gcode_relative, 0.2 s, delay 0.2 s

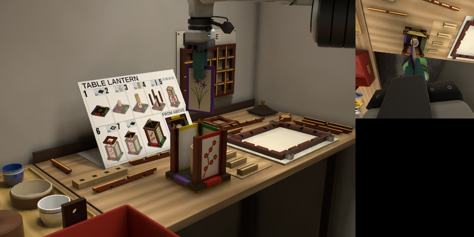R 617 -338 324, 0 0 -100, -37 -93 0, 6. Base. Camera 529 757 511, 13 -95 -28, -99 -14 0

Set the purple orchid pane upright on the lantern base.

G91 G1 X8.0 Y8.1 Z-15.2 A0.0 B0.2 C-4.8 S0.0
